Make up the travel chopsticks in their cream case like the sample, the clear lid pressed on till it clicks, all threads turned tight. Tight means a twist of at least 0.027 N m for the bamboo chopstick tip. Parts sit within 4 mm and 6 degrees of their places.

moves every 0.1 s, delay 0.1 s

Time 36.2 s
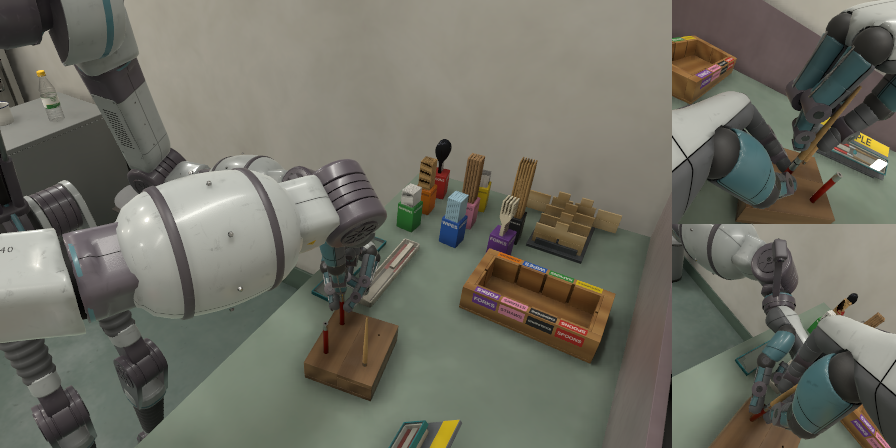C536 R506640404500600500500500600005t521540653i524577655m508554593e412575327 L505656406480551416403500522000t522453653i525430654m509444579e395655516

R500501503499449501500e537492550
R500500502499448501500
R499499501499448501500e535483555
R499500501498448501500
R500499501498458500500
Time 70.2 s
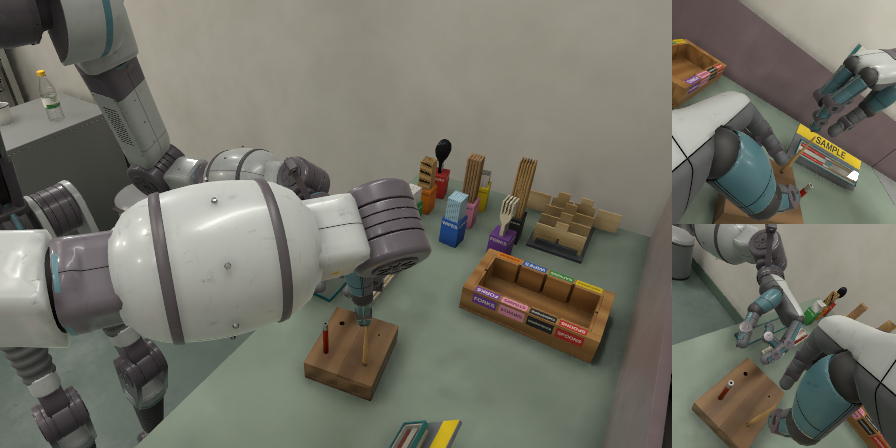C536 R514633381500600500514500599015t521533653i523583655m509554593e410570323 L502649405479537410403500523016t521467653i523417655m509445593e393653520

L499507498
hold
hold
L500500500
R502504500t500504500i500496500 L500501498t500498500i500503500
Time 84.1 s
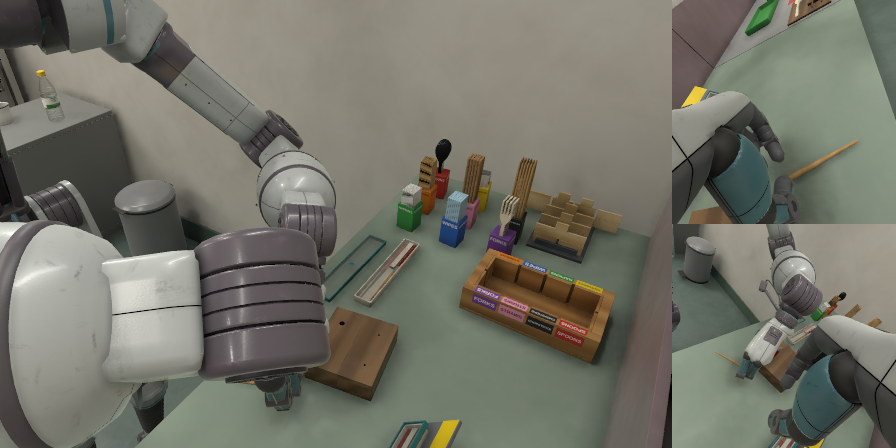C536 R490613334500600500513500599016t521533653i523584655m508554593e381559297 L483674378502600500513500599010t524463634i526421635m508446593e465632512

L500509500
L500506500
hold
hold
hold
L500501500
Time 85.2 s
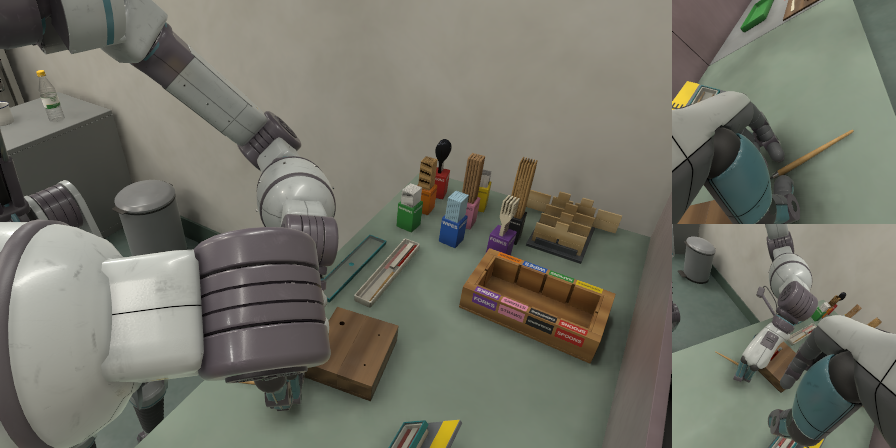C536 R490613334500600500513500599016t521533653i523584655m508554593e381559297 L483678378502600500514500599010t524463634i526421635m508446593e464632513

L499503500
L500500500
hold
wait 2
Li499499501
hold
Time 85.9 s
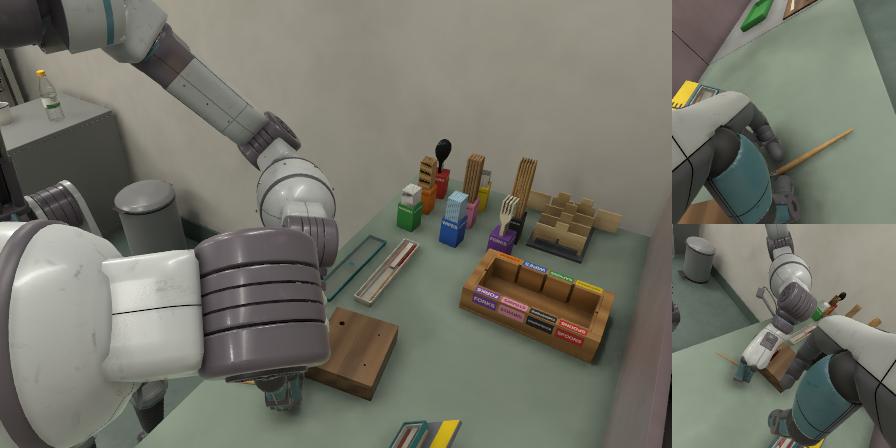C536 R490613334500600500513500599016t521533653i523584655m508554593e381559297 L483678378502600500514500599010t524463634i526421635m508446593e464632513

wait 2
Lt500497500i500503500
Lt500495500i501505500
L500501500i501505500
Lt500497500i501505500
Lt500497499i500505500
Li500505500
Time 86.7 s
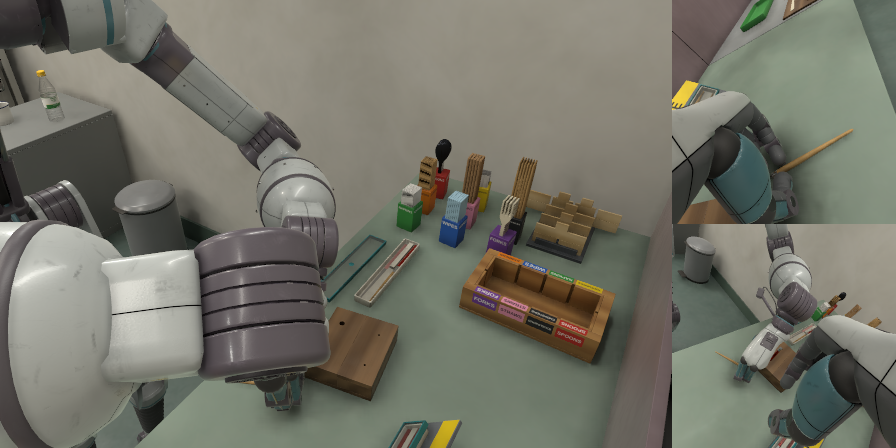C536 R490613334500600500513500599016t521533653i523584655m508554593e381559297 L483678378502600500514500599001t524458634i527428635m508446593e464632513

Lt500497500i500505501
Lt500497500i501505500
Lt500496500
Lt500500499i500501500
L500501500t500498499i500502499m500500499
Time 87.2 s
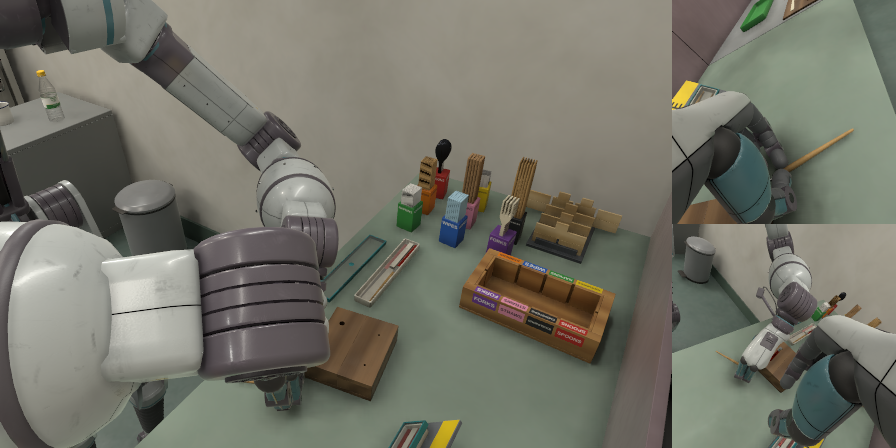C536 R490613334500600500513500599016t521533653i523584655m508554593e381559297 L483678378502600500513500599000t524455633i528433636m508446593e464632513

Lt500497498i500503498m500501496
hold
L500501500t501496498i501504498m500500496
Lm500500496
Lm500500496
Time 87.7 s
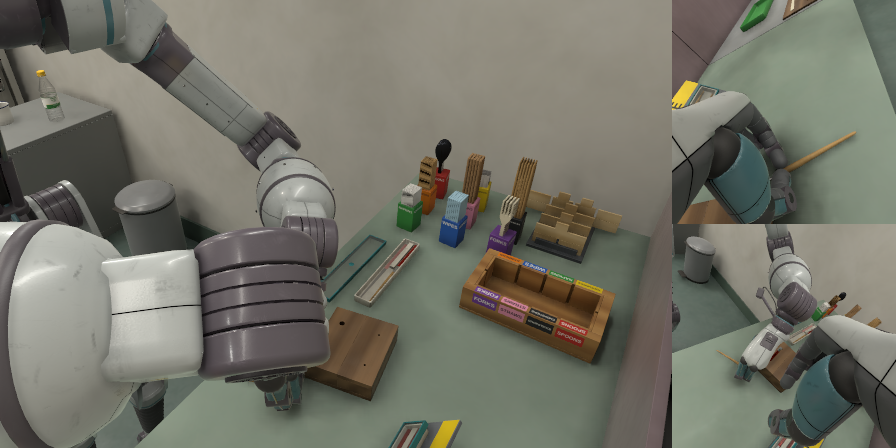C536 R490613334500600500513500599016t521533653i523584655m508554593e381559297 L483678378502600500513500599000t524455633i528433635m508446588e464632512

Lm500500496
R499499503 L500499500
R495497510 L500496500m500500496
R491494519 L500491500
R487490528 L499484500500500501500m500500496
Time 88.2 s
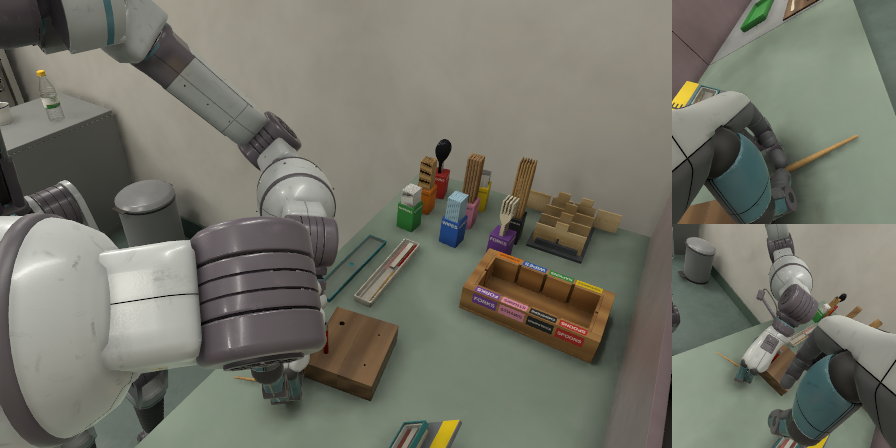C536 R488612338500600500513500599016t521533653i523584655m508554593e380559296 L483676378502600500514500599000t524455633i528433635m508446582e465632513

R484488535e491495494 L499476501500500502500
R481487540e491494494 L499465501500500503500m500499498
R481486542e493495496 L499457501501499506500
R481486543e495496497 L498452501501499510500
R480487542e497495498 L497454501501500514500
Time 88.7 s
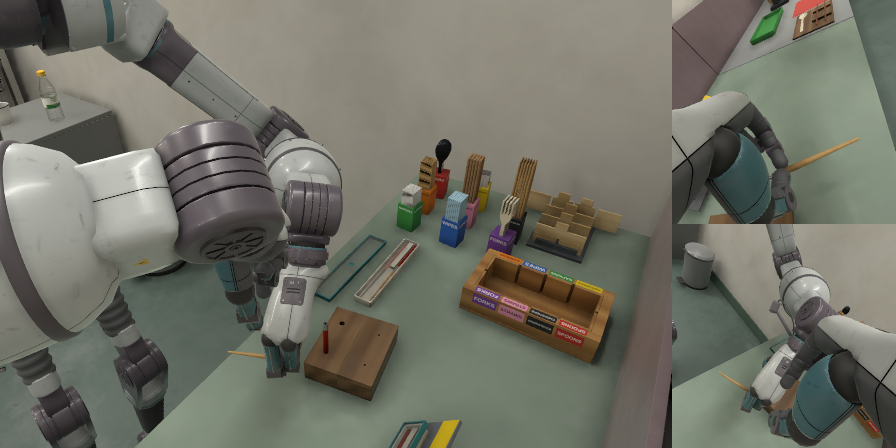C536 R478604360500600499513501599016t521533653i523584655m508554593e376556294 L482657378493600500512501599000t524455633i528433635m508445579e471627511

R480487543e498495499 L496462501502500518500
R482486541501501500500e500494500 L496470501502499519500
R484488536e502495500 L496475502502499519500
R486491529e503497500 L496477502502499520500
R490493521e503498501 L496476502502500520500
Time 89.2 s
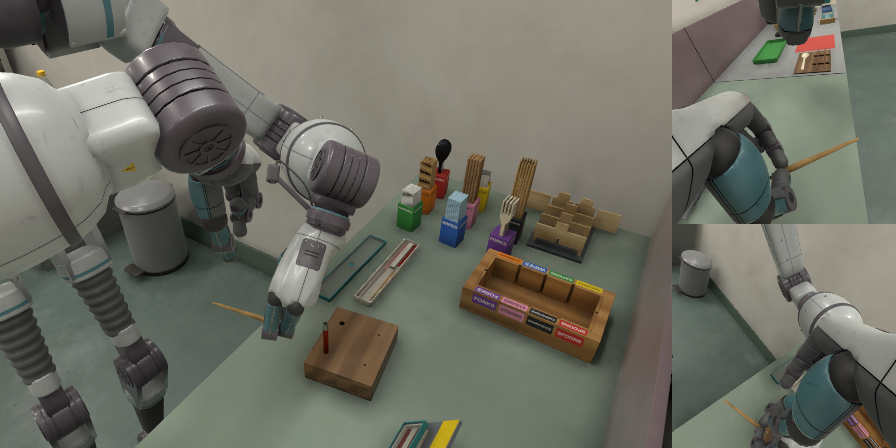C536 R469598380500600499514501599016t521533653i523584655m508554593e377553294 L478640379460592503511501599000t524455633i528433635m508445579e476625506

R495495513e502499501 L496477502501500519500
R498498505e501500501 L496478501501499519500
Re500501500 L495481501502499519500
L495486502502500519500
L495494502502499519500
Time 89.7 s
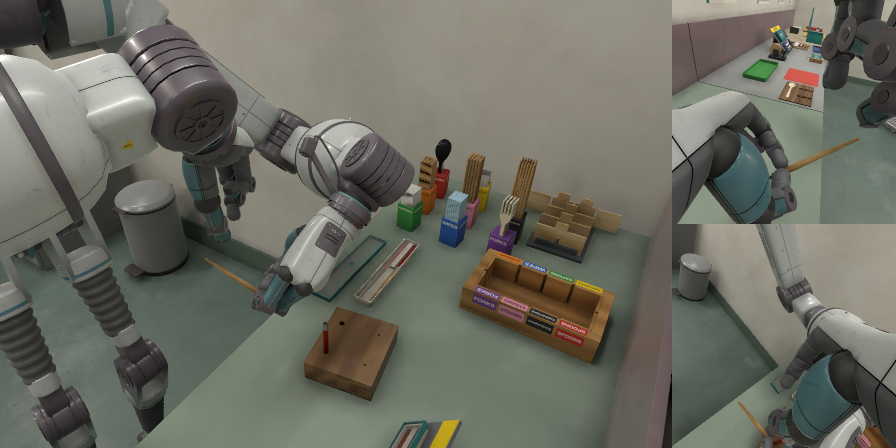C536 R467597384500600500514500599016t521533653i523584655m508554593e377553294 L475628380431572505509502600000t524455633i528433635m508445579e475627501

L495500502502499519500
L494504502502499519500
L494507502501500519500
L494508503501500518500
R500500500 L494507502502499518500
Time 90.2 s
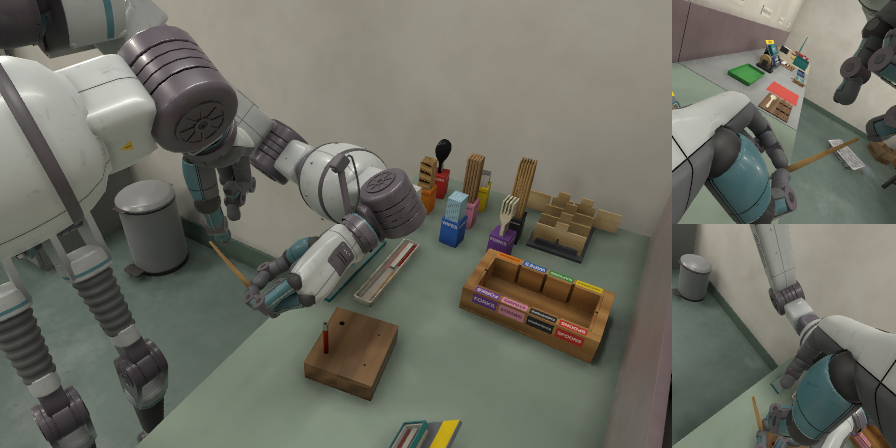C536 R467597384500600500514500599016t521533653i523584655m508554593e377553294 L471628382410543506507502600000t524455633i528433635m508445579e469633500

L493508502502499519500
L493510502502499519500
L493511502502500518500
L494511502501500516500
L494511502501500514500
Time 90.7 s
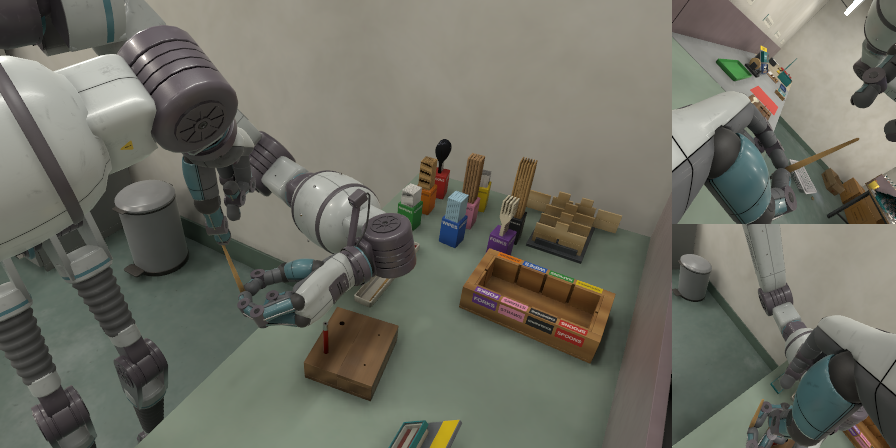C536 R467597384500600500514500599016t521533653i523584655m508554593e377553294 L467632383401511505505501600000t524455633i528433635m508445579e460639499

L496510502501499510500
L498506500501500506500
L499503500
hold
hold
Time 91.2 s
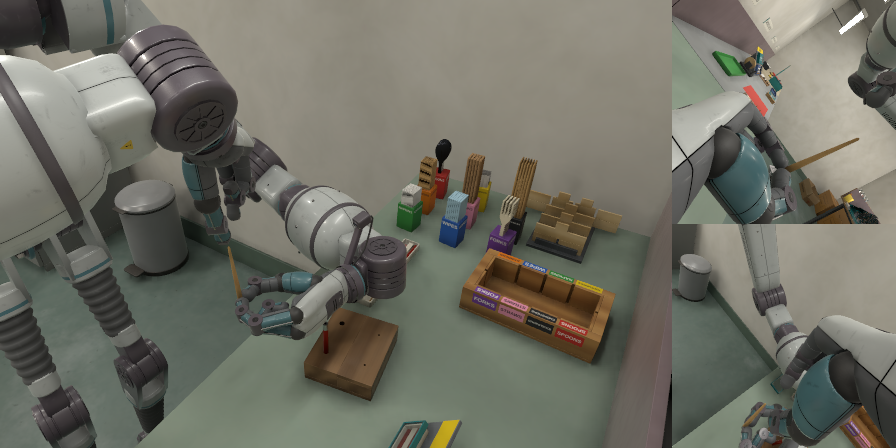C536 R467597384500600500514500599016t521533653i523584655m508554593e377553294 L465634383400500505505500600000t524455633i528433635m508445579e457642498

hold
R500505500t500502500i500499500 L500500500502500502500
R501510500t501500500i500501500 L500501500504500505500
R501512500t501504499i501497499m500500499 L500501500505500505500
R501509500t500501500i500499500m500501500 L500500500504499504500
Ri500501500
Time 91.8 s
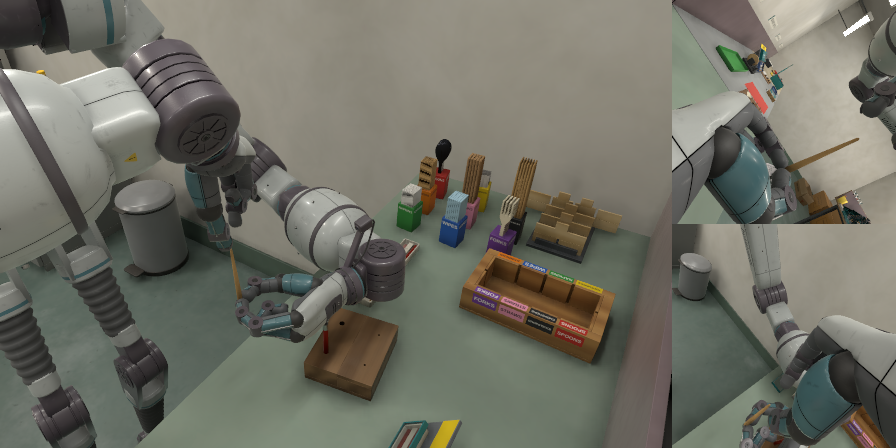C536 R468600384500600500514500599013t522535652i523583654m508554592e377555294 L465634383400494505505494600000t524455633i528433635m508445579e457642499

R500502500t500503500i500497500m500500498 L499501501501500501500
Rt501508498i501492498m500499496 L500500500
Rt501510498i501490498
Rt499498501i499503501m500500502
Rt499495502i499505502
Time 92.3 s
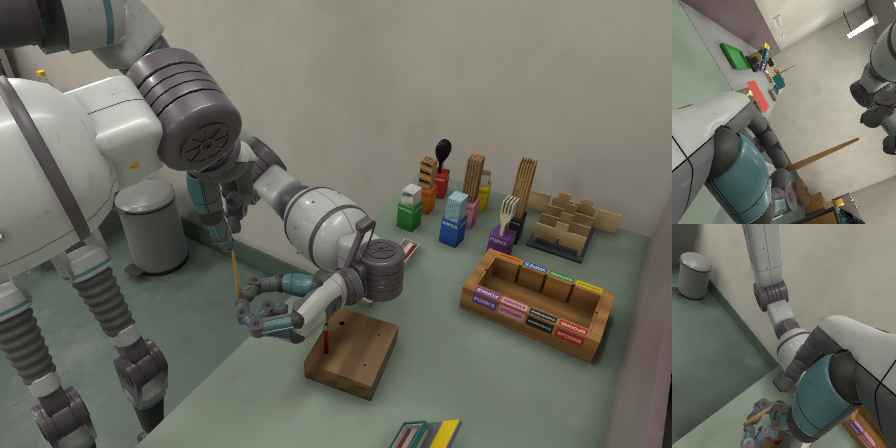C536 R468601384500600500514500599001t522543651i524575653m509554589e377556294 L465634383400493505505493600000t524455633i528433635m508445579e457642499

R501504500t499493502i499506502
R502511500i500501501
R502520500m500500501e500509501
R501528500i500499500e499512501 L500500500
R501530500e498514502
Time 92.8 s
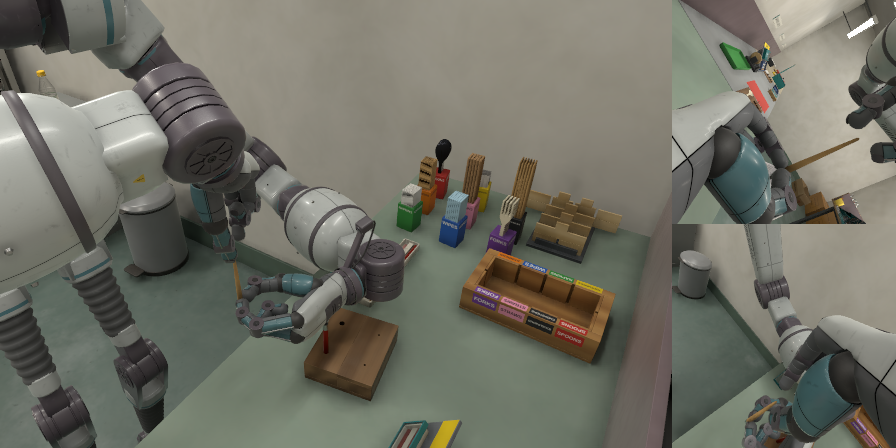C536 R468608384500600500514500599012t521536653i523582655m509554593e377559295 L465634383400493505505493600000t524455633i528433635m508445579e457642499

R500526500e498514502
R500520500e498510501
R499517500e498509501
R500510500e499505501
Re499502500
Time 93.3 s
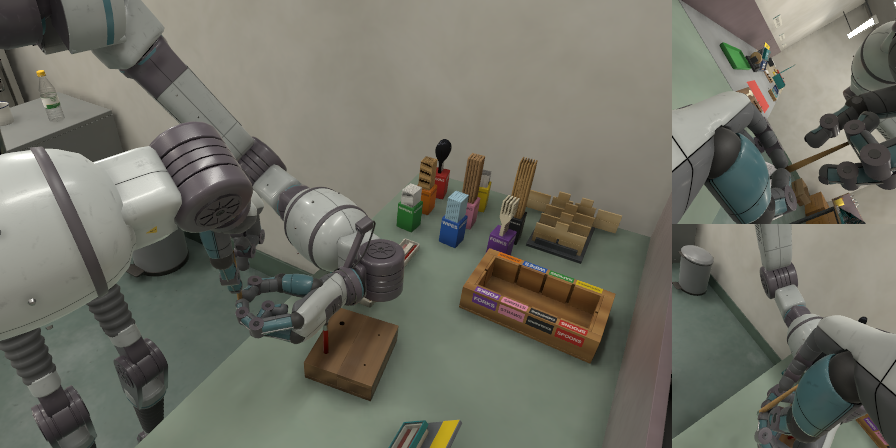C536 R468620384500600500514500599012t521535653i523581655m509554593e376565296 L465634383400493505505493600000t524455633i528433635m508445579e457642499

R500502500
hold
hold
R499502500t500502499i500498499
R498505499t501506499i501494499m500500498
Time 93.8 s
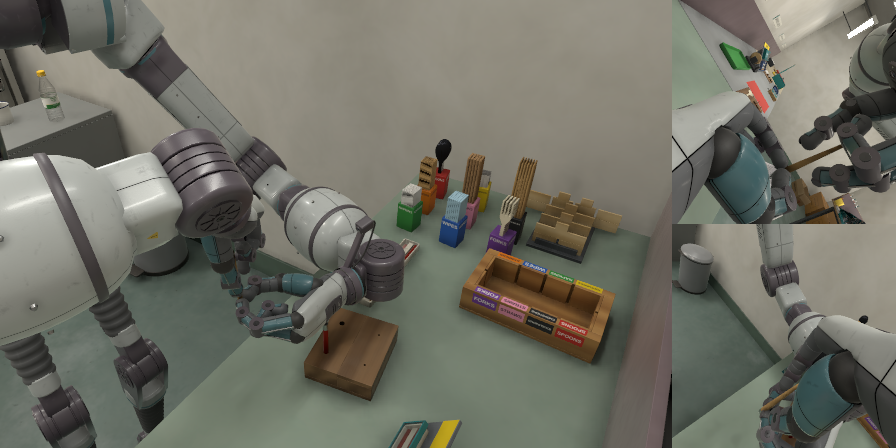C536 R468621384500600500514500599011t521536653i523581655m509554593e376565296 L465634383400493505505493600000t524455633i528433635m508445579e457642499

R497507499t500501500i500499500m500501500
R498506499t500504499i500497499m500500499
R499503499t500507498i501493498m500500496
Rt500499500i500501500m500500501
Rt500497501
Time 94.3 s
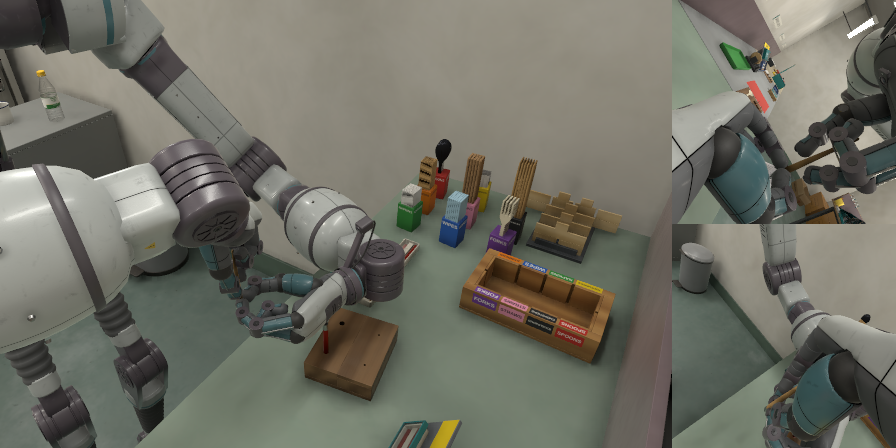C536 R468623383500600500514500599001t522543652i524574653m509554590e375567295 L465634383400493505505493600000t524455633i528433635m508445579e457642499

Rt500499502i500502502
Rt500502501 Lt502497500m500499500
Rt500504500i500496500
Rt500506500i501494500
hold
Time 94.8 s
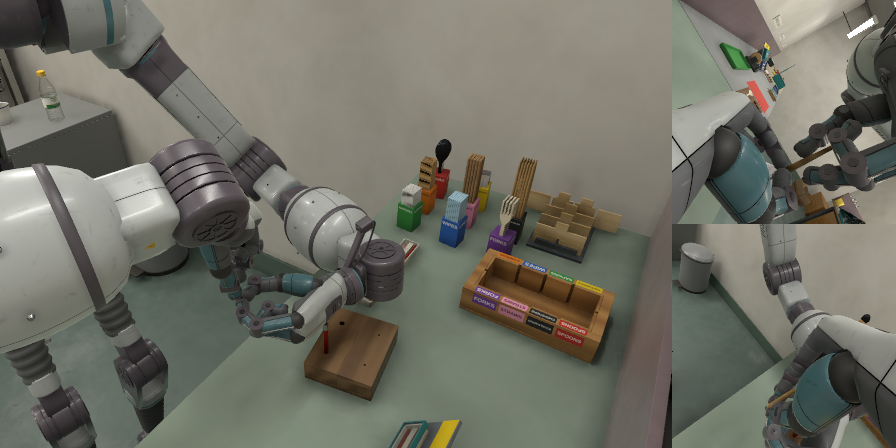C536 R468623383500600500514500599001t522543653i524574655m509555593e375567295 L465634383400493505505493600000t525455633i528434635m508444579e457642499

Rt500504500i501494500
Rt500505500i500494500
Rt500505500i500494500
Rt500505500
Rt500502498i501496498m500500499
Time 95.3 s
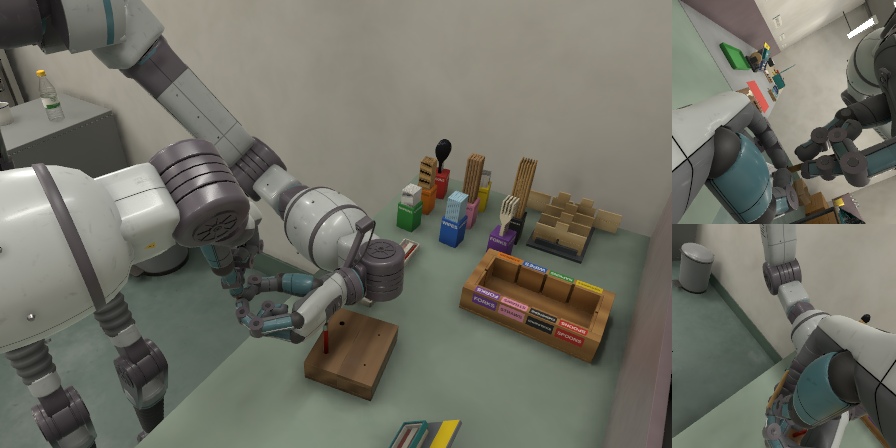C536 R468623383500600500514500599000t521549654i525567656m509555593e375567295 L465634383400493505505493600000t526455634i528434635m508444579e457642499

Rt501504498i501495498m500499496
Ri501497498
Rt500506500m500500496 Lt499496498
Rt501511498i501494498m500500496
Rt501512497i501492498m500500496
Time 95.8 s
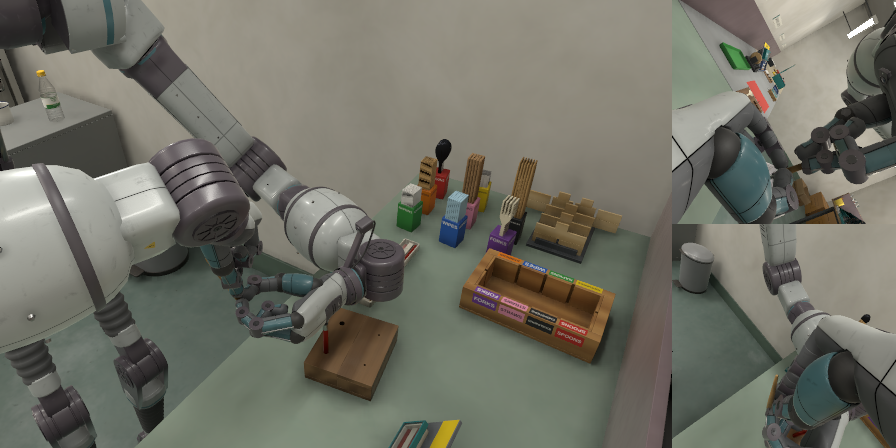C536 R468623383500600500514500599000t520548654i526562654m509554588e375567295 L465634383400493505505493600000t526455634i528433635m508444579e457642499

Rt502513496i501491497m500500496
Rt501503499i499502500m500500497
Rt501505499i500498500m500500501
Ri501497499m500500504
hold
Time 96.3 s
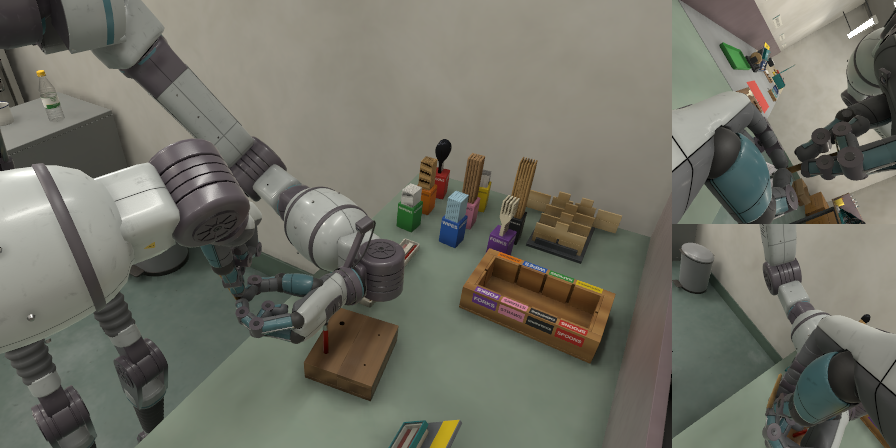C536 R468623383500600500514500599000t520551654i525566655m509554586e375567295 L465634383400493505505493600000t526455634i528433635m508444579e457642499

Rt502504499
Rt501503499i500496499
Rm500500501
Rt501502499i500497499
Rt501502499m500500501
Rm500500502
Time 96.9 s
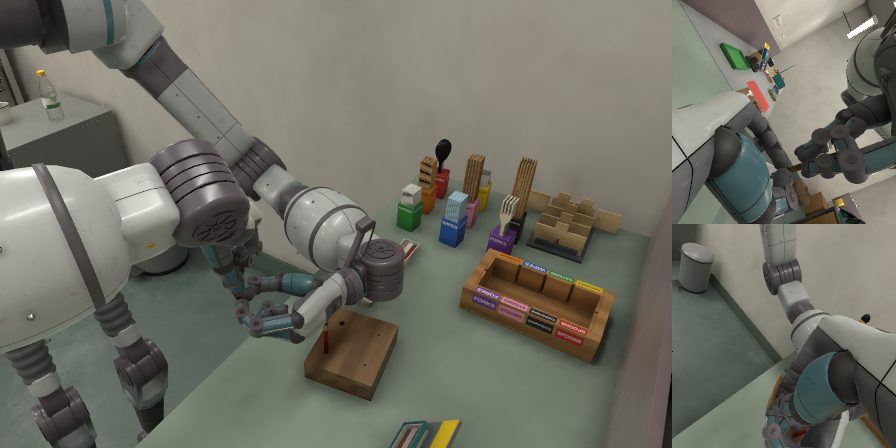C536 R468623383500600500514500599000t520550654i525566655m509554589e375567295 L465634383400493505505493600000t526455634i528433635m508444579e457642499

Rt501504499i501497499m500500501
Ri501496499m500500499
Rm500500497
Rt501501499i500499500m500500498
Rt501493499i499507500m500500502
Rt501486500i498516501m500500505
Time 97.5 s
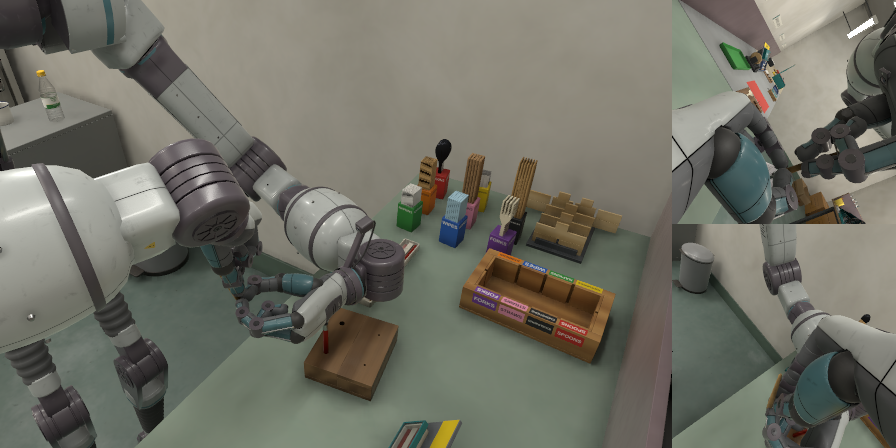C536 R468623383500600500514500599000t520549653i525567656m509554588e375567295 L465634383400493505505493600000t526455634i528433635m508444579e457642499

Rt501486500i499514500
Ri499509499
hold
Rm500500501
hold
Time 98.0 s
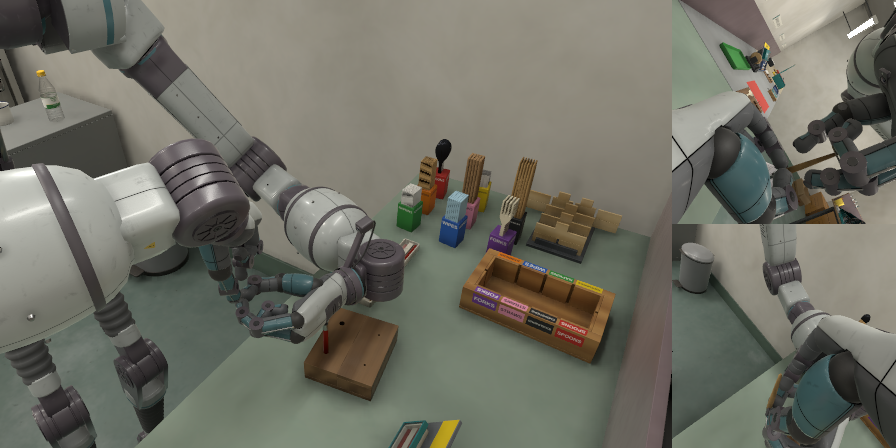C536 R468623383500600500514500599012t521535653i524581655m509554593e375567295 L465634383400493505505493600000t526455634i528433635m508444579e457642499

R499500500501498498500
R497500500501496495500
R494501499501494491500
R493501499501492487500t500501500
R492501499502491485500e477509492
